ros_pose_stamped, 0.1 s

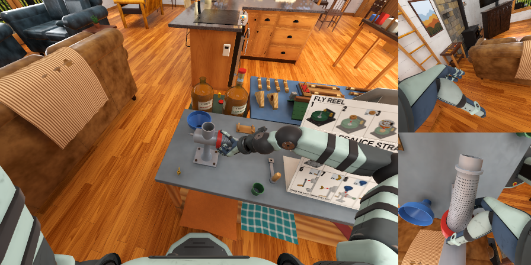R 511 -95 171, 74 64 -19, -31 8 -95, 70, tips 11 -3 105, 21 80 105, 5 81 105, -8 34 48. L 406 444 571, 40 28 -87, 57 -82 0, 81, tips 13 10 103, 18 -89 104, 3 -89 105, -11 -90 102. Base. Head 0 50. Camera 129 0 680, 64 0 -77, 0 -100 0
right_pose: {position: {x: 0.5113, y: -0.0951, z: 0.1710}, orientation: {x: -0.654, y: 0.412, z: -0.185, w: 0.608}}
right_gripper: {position: 0.0702}
right_thumb: {thumb_x: 0.0110, thumb_y: -0.0026, thumb_z: 0.1048}
right_index: {index_x: 0.0206, index_y: 0.0796, index_z: 0.1053}
right_middle: {middle_x: 0.0050, middle_y: 0.0808, middle_z: 0.1053}
right_ring: {ring_x: -0.0081, ring_y: 0.0341, ring_z: 0.0485}
left_pose: {position: {x: 0.4056, y: 0.4440, z: 0.5713}, orientation: {x: -0.924, y: -0.288, z: -0.242, w: 0.076}}
left_gripper: {position: 0.0806}
left_thumb: {thumb_x: 0.0126, thumb_y: 0.0103, thumb_z: 0.1033}
left_index: {index_x: 0.0178, index_y: -0.0890, index_z: 0.1043}
left_middle: {middle_x: 0.0033, middle_y: -0.0895, middle_z: 0.1053}
left_ring: {ring_x: -0.0106, ring_y: -0.0901, ring_z: 0.1021}
base: {forward: 0.0000, left: 0.0000, turn_left: 0.000}
head: {pan: 0.000, tilt: 0.872}

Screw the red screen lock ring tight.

right_pose: {position: {x: 0.5140, y: -0.0950, z: 0.1716}, orientation: {x: -0.652, y: 0.520, z: -0.049, w: 0.550}}
right_gripper: {position: 0.0552}
right_thumb: {thumb_x: 0.0160, thumb_y: 0.0244, thumb_z: 0.1048}
right_index: {index_x: 0.0188, index_y: 0.0656, index_z: 0.1064}
right_middle: {middle_x: 0.0052, middle_y: 0.0677, middle_z: 0.1042}
right_ring: {ring_x: -0.0081, ring_y: 0.0348, ring_z: 0.0478}
left_pose: {position: {x: 0.4064, y: 0.4440, z: 0.5709}, orientation: {x: -0.924, y: -0.288, z: -0.241, w: 0.076}}
base: {forward: -0.0001, left: 0.0000, turn_left: 0.000}
